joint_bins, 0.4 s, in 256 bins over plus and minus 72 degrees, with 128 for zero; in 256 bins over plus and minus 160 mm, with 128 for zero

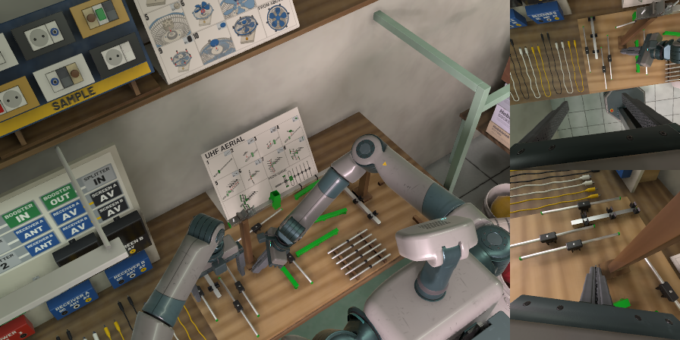R joints 91 1 -126 93 -120 30 50, 582 170 37, 22 46 -86, 90 -44 -1, 2. L joints 119 68 -97 127 111 -100 59, 433 360 368, 0 0 -100, 0 -100 0, 128. Torso joints 756. Base. Camera -242 569 1666, 57 -30 -77, -53 -85 -6

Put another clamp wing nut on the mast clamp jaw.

133 129 129 132 133 129 126 0 128 128 128 128 128 128 128 255 128 128 128 128
